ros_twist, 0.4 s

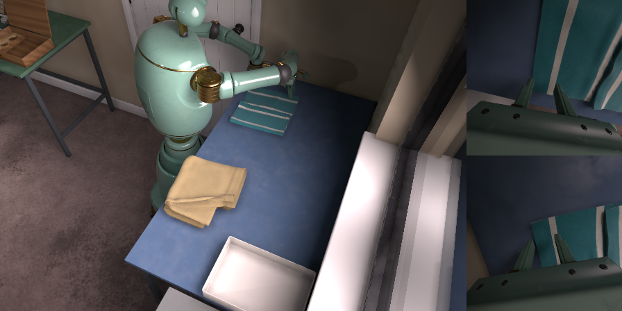R 600 -132 43, 11 -13 -99, -77 -64 0, 40. L 464 17 41, 0 0 -100, -77 -64 0, 40. Base. Camera -404 -1280 1338, 31 55 -77, 87 -49 0

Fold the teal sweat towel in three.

right_twist: {linear: {x: -0.001, y: -0.003, z: -0.032}, angular: {x: 0.00, y: 0.00, z: 0.00}}
right_gripper: {position: 0.040}
left_twist: {linear: {x: -0.003, y: -0.001, z: -0.033}, angular: {x: 0.00, y: 0.00, z: 0.00}}
left_gripper: {position: 0.040}
cmd_vel: {linear: {x: 0.000, y: 0.000}, angular: {z: 0.000}}
